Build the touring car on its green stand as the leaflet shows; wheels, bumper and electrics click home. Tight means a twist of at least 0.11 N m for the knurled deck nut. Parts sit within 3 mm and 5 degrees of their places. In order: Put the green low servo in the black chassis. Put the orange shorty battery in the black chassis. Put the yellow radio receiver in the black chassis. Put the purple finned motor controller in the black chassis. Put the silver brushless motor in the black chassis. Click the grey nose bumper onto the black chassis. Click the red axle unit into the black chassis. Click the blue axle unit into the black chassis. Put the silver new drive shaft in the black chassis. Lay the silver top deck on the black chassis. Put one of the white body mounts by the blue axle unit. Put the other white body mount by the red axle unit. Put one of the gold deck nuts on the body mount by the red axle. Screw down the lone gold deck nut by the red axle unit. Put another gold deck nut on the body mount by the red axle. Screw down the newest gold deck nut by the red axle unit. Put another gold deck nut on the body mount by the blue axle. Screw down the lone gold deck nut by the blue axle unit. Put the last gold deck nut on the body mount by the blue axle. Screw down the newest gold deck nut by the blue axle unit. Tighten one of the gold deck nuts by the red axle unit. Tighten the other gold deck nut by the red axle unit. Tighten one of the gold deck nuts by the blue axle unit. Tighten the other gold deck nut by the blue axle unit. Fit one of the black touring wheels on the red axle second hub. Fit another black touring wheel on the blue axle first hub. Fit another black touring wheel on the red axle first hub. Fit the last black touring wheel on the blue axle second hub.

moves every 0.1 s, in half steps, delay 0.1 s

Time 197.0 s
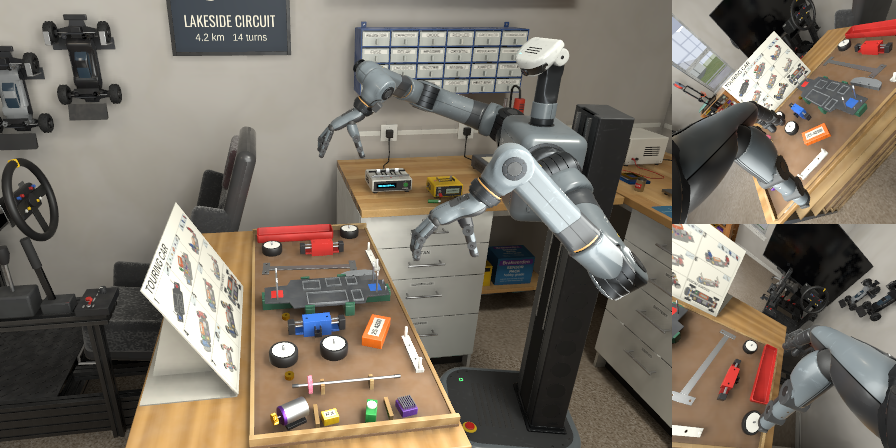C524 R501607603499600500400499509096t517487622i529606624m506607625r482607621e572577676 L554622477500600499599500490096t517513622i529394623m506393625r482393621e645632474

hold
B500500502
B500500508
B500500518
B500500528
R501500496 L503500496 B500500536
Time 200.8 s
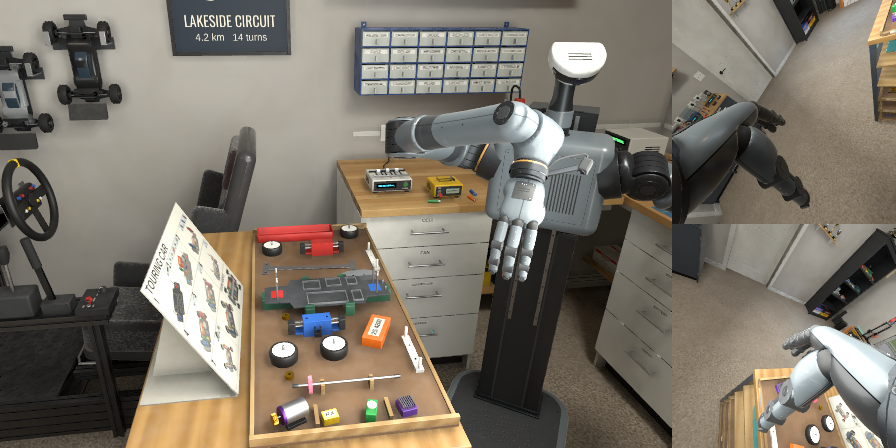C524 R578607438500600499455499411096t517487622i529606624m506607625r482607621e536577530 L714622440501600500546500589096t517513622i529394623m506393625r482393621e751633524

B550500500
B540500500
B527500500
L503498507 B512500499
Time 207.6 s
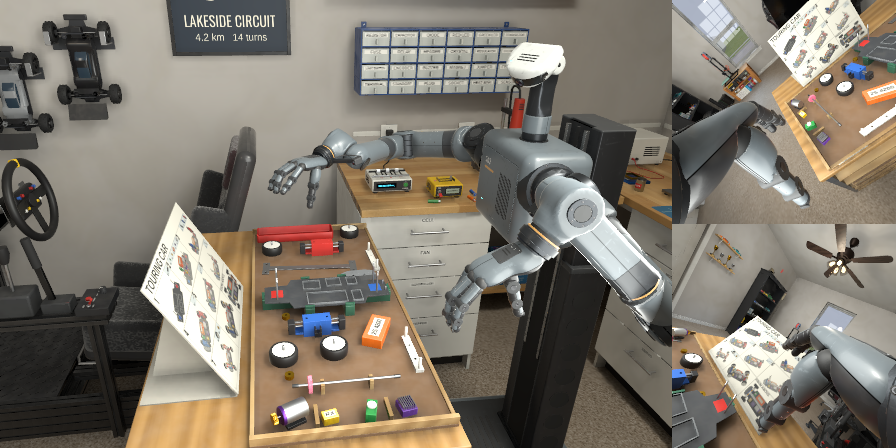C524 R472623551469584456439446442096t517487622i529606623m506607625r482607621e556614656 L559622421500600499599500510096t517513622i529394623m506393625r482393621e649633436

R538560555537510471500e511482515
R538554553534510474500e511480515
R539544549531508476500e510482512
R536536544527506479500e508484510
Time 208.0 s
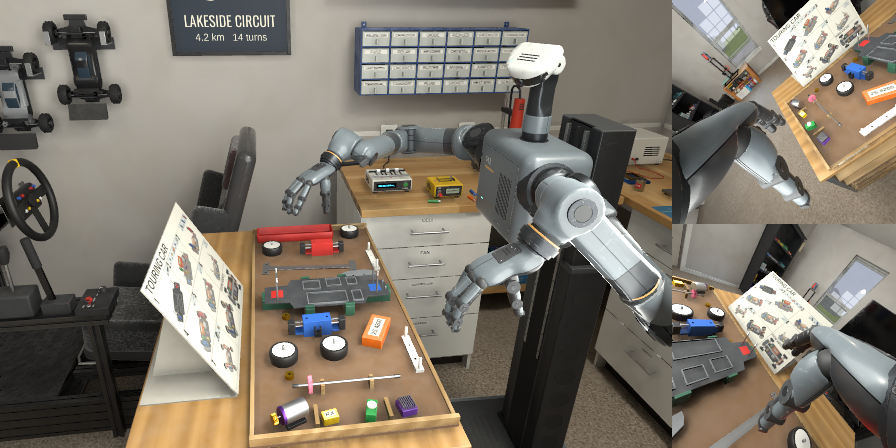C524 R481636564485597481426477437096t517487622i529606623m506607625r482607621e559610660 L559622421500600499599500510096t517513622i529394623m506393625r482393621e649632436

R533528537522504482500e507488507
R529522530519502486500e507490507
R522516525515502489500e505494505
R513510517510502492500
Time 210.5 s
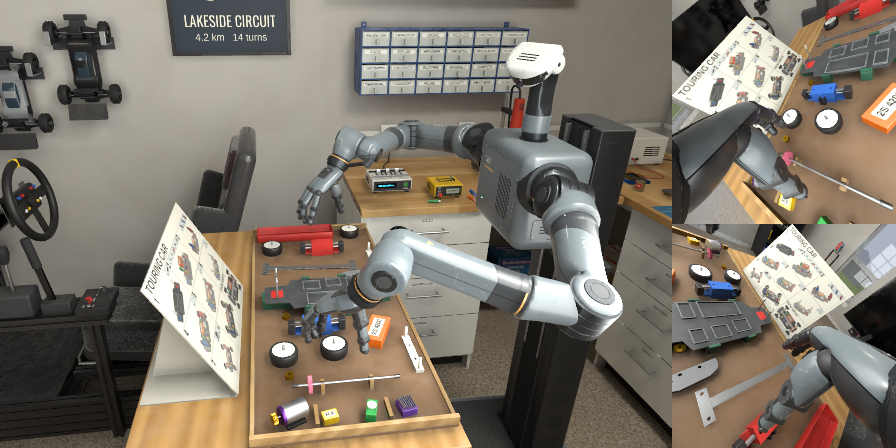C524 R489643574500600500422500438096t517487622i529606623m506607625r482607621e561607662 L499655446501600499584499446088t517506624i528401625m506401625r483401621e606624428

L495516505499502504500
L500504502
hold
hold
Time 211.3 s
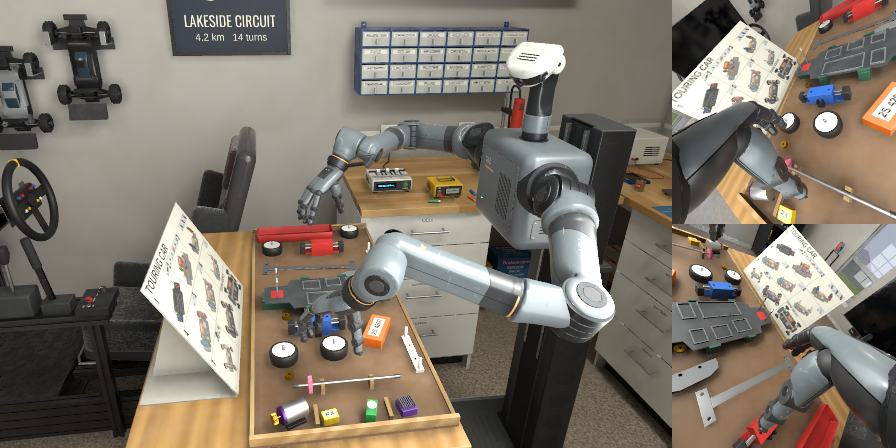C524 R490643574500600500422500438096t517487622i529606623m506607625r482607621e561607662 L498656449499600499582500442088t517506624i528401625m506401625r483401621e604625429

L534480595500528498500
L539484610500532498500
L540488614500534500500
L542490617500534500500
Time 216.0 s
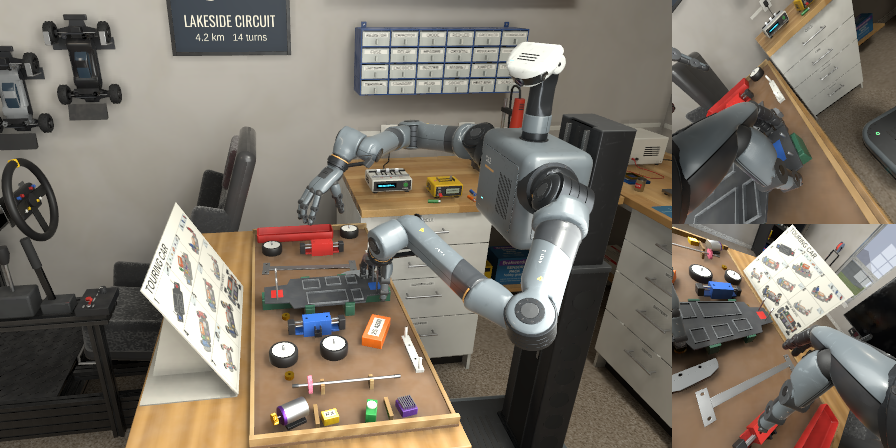C524 R490643574500600500422500438096t517487622i529606623m506607625r482607621e561607662 L527677529500600500514500401062t517492624i527413624m506415624r484411621e590642443

L500474498502500490500t501493500i500505500m500499500r500501500
L499460496503502486500t501495501i500504501m500499500
L498452489503506484500t501491500i500506501r500502500
L501458476501510484500t501485500i499509501m500502500r500503500
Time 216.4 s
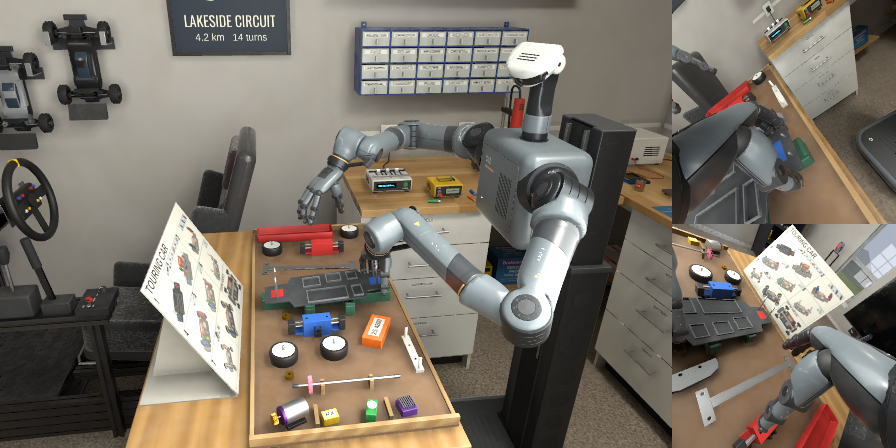C524 R490643574500600500422500438096t517487622i529606623m506607625r482607621e561607662 L527671529507600501513500401065t517494624i527412625m506414625r484411621e588640443

L502466460501514486500t502476498i499515499m500505499r500504500
L504474452502518490500t503464494i498522498m500509498r500506500
L502480449501520494500t503464494
L500484449499522494500t502467494i499519498r500506500
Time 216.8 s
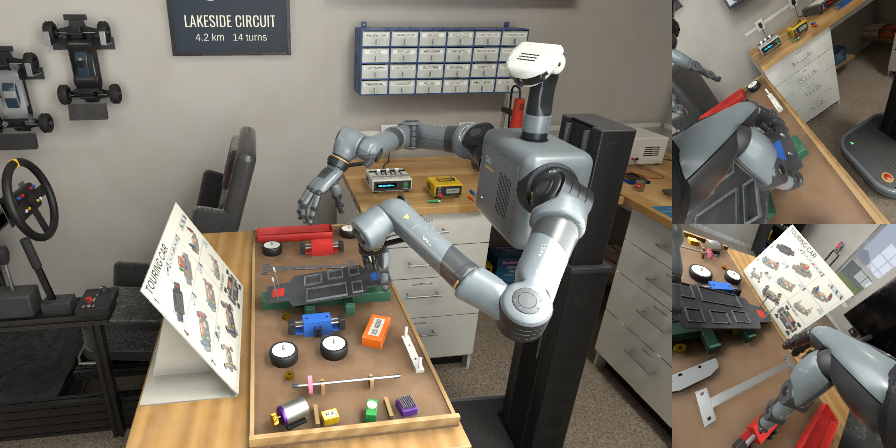C524 R490643574500600500422500438096t517487622i529606623m506607625r482607621e561607662 L528664520516599500502500400061t517492624i527414624m506416624r484412621e585636442

L498486449499522494500t502474497i499515499m500504500r500504500
L496488448499522496500t501482499i499511500m500501501r500503500
L497492446499522496500t501487500i500508501m500500501r500502500
L494492448499522496500t501490500i500506501m500499501
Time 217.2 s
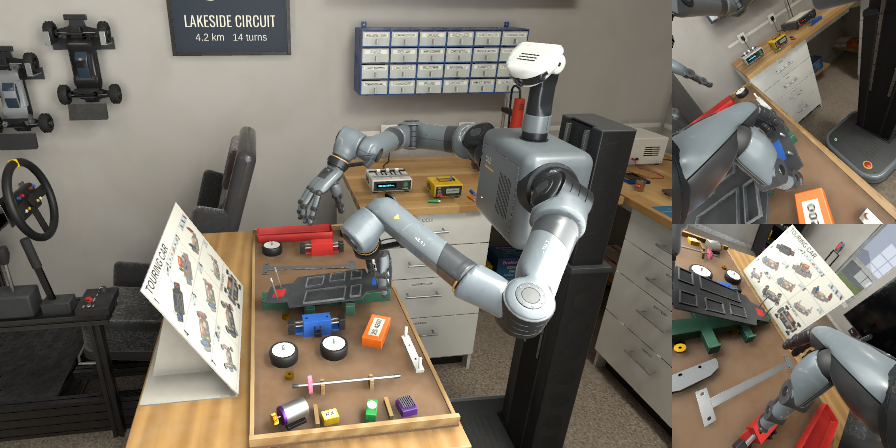C524 R490643574500600500422500438096t517487622i529606623m506607625r482607621e561607662 L528661509519598497486500401061t517493624i527413624m506416624r484412621e585632440

L490490449499522496500t500492500i500505500m500499500r500501500
L488488449499522496500t500490500i500507500r500502500
L488490451499520496500t500484499i499511500m500502499r500503500e484476497
L489492461498516498500t501478498i499513500m500504499e485472495
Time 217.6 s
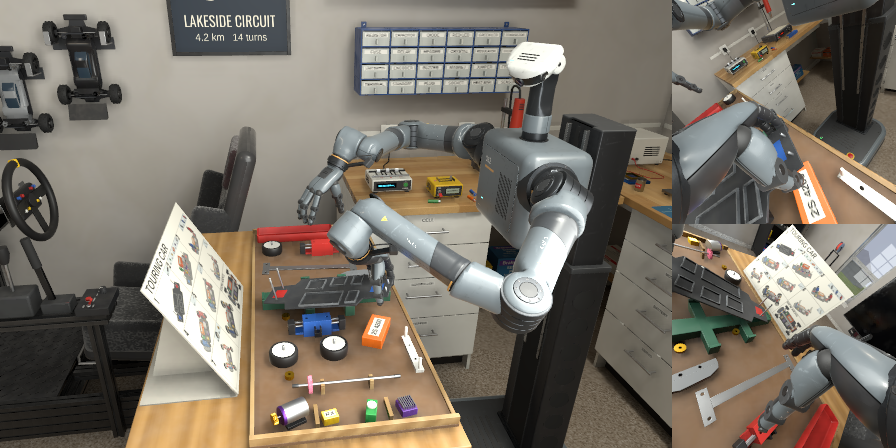C524 R490643574500600500422500438096t517487622i529606623m506607625r482607621e561607662 L525659496522597493468500405063t517493624i527413625m506415625r484411621e582628439

L491494474498512500500i499513500r500504500e489474496
L495496487498508500500t501480499r500504500e493480496
Lt501483499i499510500m500501500e495484497
Lt501486499i500509500r500503500e497484495
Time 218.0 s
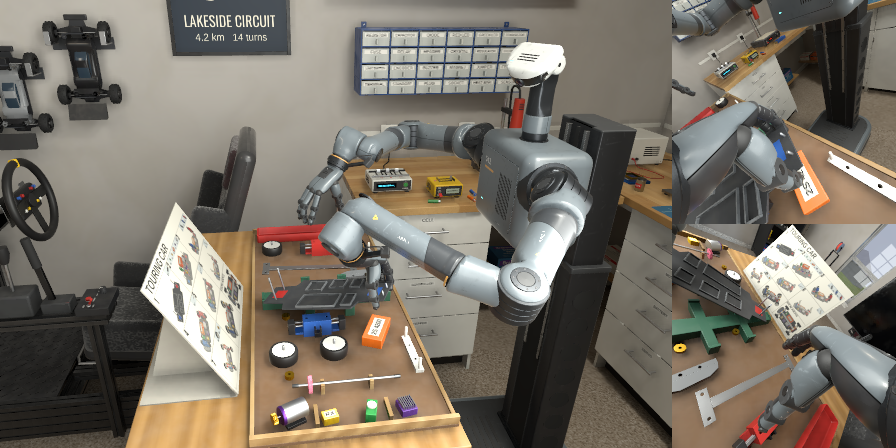C524 R490643574500600500422500438096t517487622i529606623m506607625r482607621e561607662 L524659492522597491463499407061t517493624i527413625m506416624r484412621e580624439

L500498500t501487499i500508500m500500501r500503500
Lt500488500i500507500
Lt500489500i500507500r500502500
Lt500490500i500506500m500500499
Lt500490500i500506500
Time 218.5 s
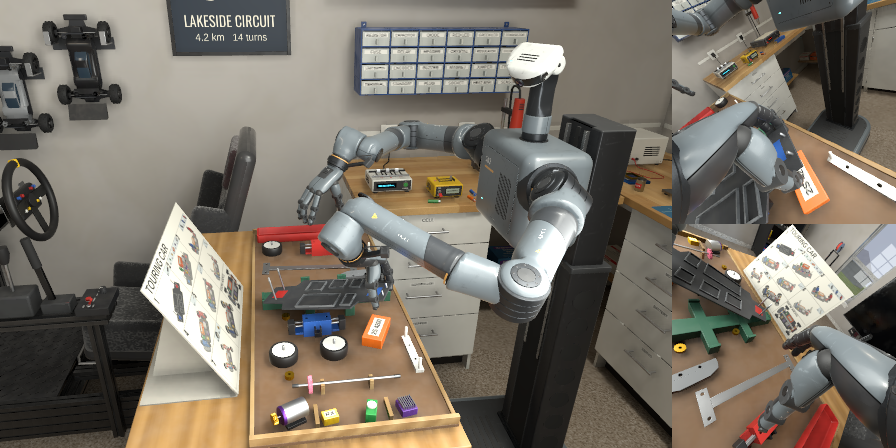C524 R490643574500600500422500438096t517487622i529606623m506607625r482607621e561607662 L524659492522597490463499407063t517493623i527413624m506416624r484412621e580622438

Li500507500
Rm500493500r500499500 Li500507500
Rm500467495r502480501 Li500507500
Ri500499500m500444474r504448488
Rm500447458r505437459
Rm500469460r503456448
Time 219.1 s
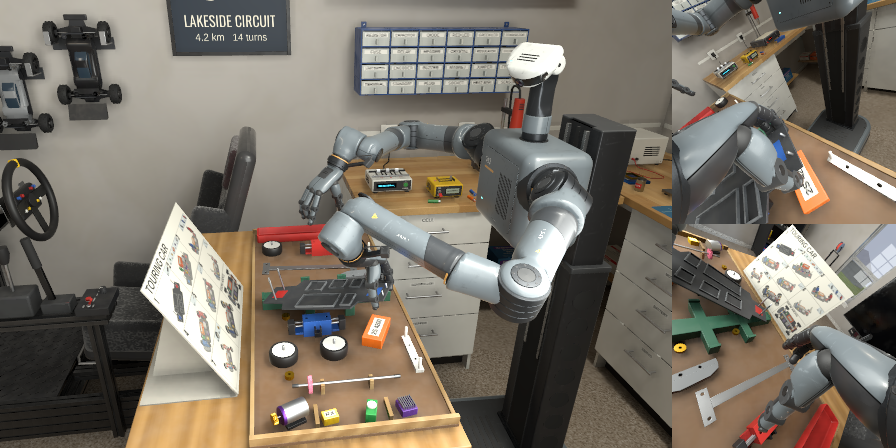C524 R490643574500600500422500438086t517487622i529606624m506575619r484585621e561607662 L524659492522597490463499407063t517494623i527413624m506415624r484412621e580622438

Rr501483459
Rm500497491
Rm500499494r500499494
R500498500m500500496r500500497 Lt501488500i500507500m500501500
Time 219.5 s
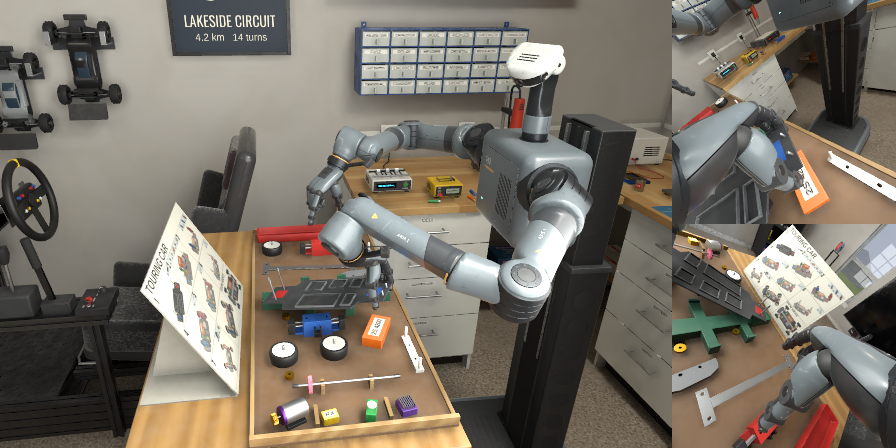C524 R490643574500600500422500438071t517487622i529605624m506544579r487540569e561607662 L524659492522597490463499407063t517494623i527413624m506415624r484412621e580622438

R500492498500498500500 Lt501486499i500508500
R500488492502492500500 Li500508500
R498496479506480501500 Li500508500
R496508469507468504500 Lt501488500i500507500r499502500
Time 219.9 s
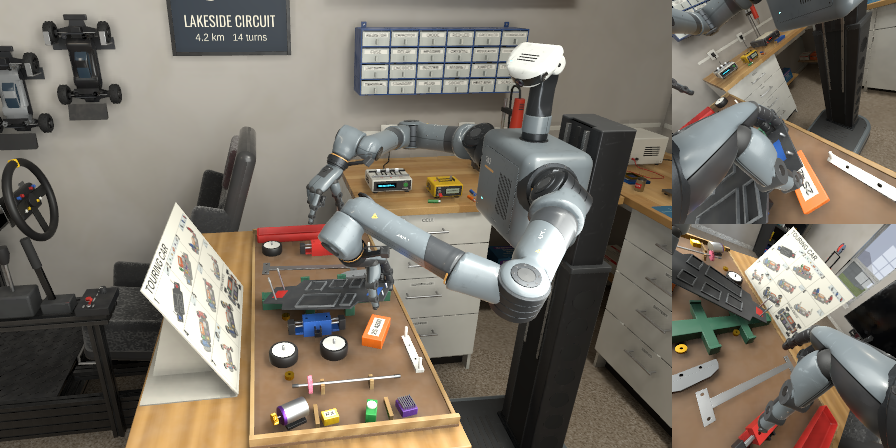C524 R490642573500600501423500436071t517487622i529605623m506544575r487540567e560607662 L524658492522597490463499407062t517493623i527413624m506416624r484412621e580622438

R495526454509454506500 Lt500491500i500506500r499501500
R495540446513444509500 Lt500492500i500505500m500499500r499501500
R496550440512438511500 Lt500493500i500504500r499502500
R494554438512436513500 Li500504500r499502500
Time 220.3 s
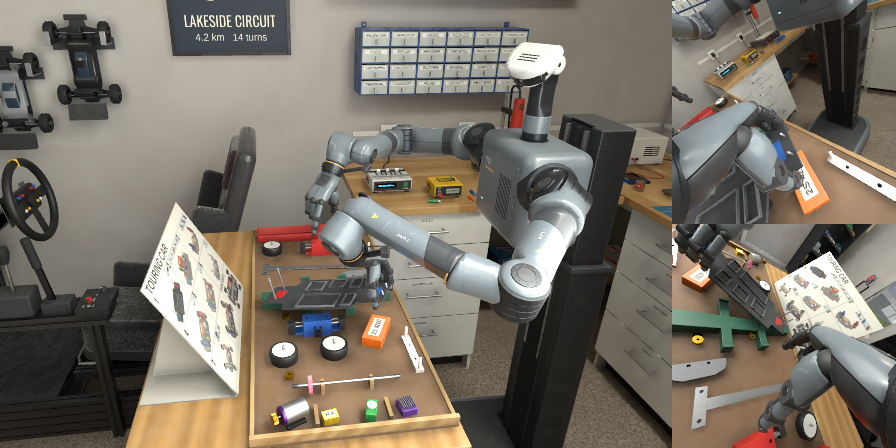C524 R488648562493599508453504412071t517487622i529605623m506544575r487540567e551612652 L524658492522597490463499407063t517493623i527413624m506415624r484412621e580622438

R494560440510436512500 Li500505500r499502500
R495564442507438514500e469520449 Lt500491500i500506500m500502500r499502500
R496564448505444513500 Lt500490500i500507500r499502500
R496558458504454513500 Li500507500r499502500
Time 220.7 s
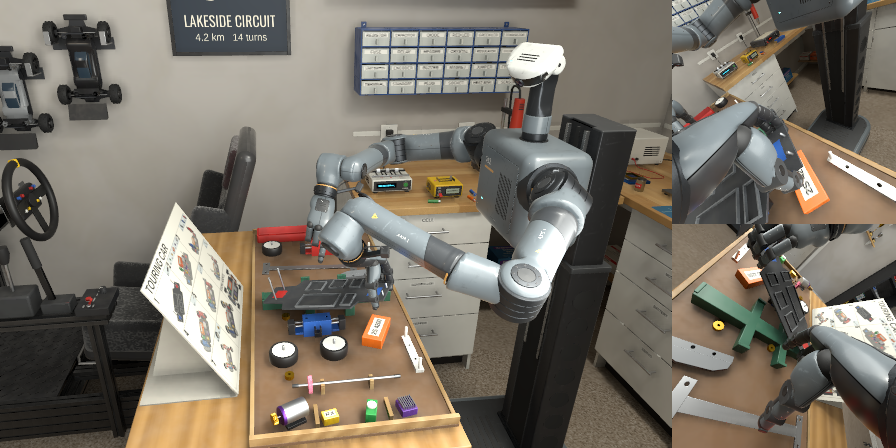C524 R487660551482598510492508401071t517487622i529605623m506544575r487540567e546615644 L524659492522597490463499407063t517493623i527413624m506415624r484412621e580622438

R499548475502470509500 Li500506500m500501500r499502500
R500534490501486504500 L500500500500500498500t500492500i500505500r499502500
R500516498 Lt500493500i500504500m500499500r499502500
Lr499501500
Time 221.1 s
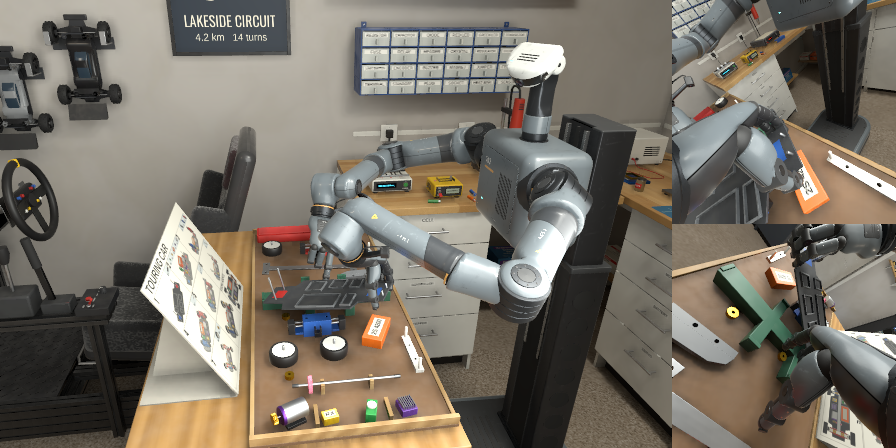C524 R486670544474596507515511402071t517487622i529605623m506544575r487540567e543619637 L524659492522597491463499407063t517493623i527413624m506416624r484412621e580622438

Lt500494500r499501500
Lt500492500i500505501m500501500r499501500
R500502500 Lt501491500i500506501r499502500
R500512498 Lt501490500i500506500r499502500
R500524498 Lt501487500i500508500m500502500r499502500
